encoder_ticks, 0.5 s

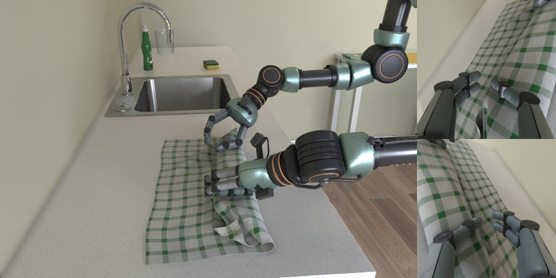R joints -2 -1 89 41 -45 -4, 566 -117 51, 69 48 -55, 73 -43 53, 17, tips 0 -16 144, 12 18 146, -12 18 146. L joints 1 -1 87 42 -46 -4, 575 114 51, 68 -49 -55, -74 -42 -53, 17, tips 0 16 144, 12 -18 147, -12 -18 147. Torso joints 903. Base. Camera 618 749 453, -4 -91 -41, -100 5 -2
2031,2031,3065,2516,1535,2008,17,0,-16,144,12,18,146,-12,18,146,2054,2034,3040,2528,1528,1998,17,0,16,144,12,-18,147,-12,-18,147,903,0,0,2048

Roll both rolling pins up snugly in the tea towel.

2200,2036,2853,2543,1565,1972,23,0,-22,147,12,19,146,-12,18,147,2226,2036,2818,2558,1563,1954,23,0,22,147,12,-18,147,-12,-18,147,902,0,0,2048
